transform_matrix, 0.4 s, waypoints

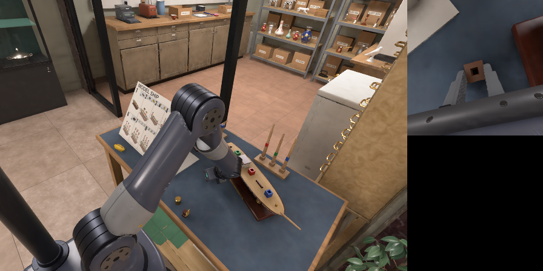R 535 77 779, 21 51 -83, 93 -37 0, 31. Base. Camera 18 -305 1506, 59 52 -62, 70 -71 8
matrix: 0.313 0.927 0.206 0.535 0.771 -0.375 0.515 0.077 0.554 -0.003 -0.832 0.779; gripper: 0.031
base: 0.000 0.000 0.000

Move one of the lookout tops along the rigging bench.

matrix: 0.315 0.927 0.203 0.534 0.774 -0.375 0.510 0.078 0.549 -0.003 -0.836 0.774; gripper: 0.048
